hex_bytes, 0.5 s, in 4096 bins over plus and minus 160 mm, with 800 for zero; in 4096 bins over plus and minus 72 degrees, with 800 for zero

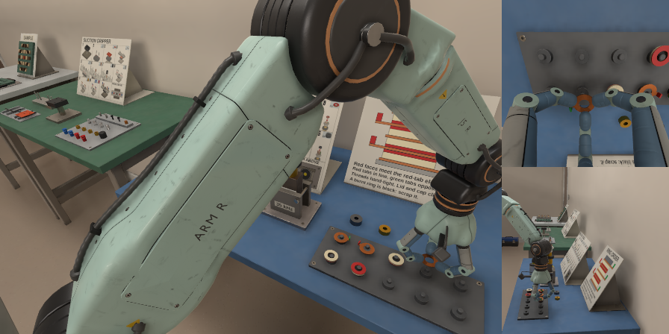R 317 508 361, -1 100 -1, -45 0 90, 24, tips 0 -22 132, 17 9 132, -16 9 132. Base. Camera 559, -5 57 82, 100 8 0

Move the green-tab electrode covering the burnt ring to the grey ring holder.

7F57F0979800800800DB4800800800800800800800800800800800800
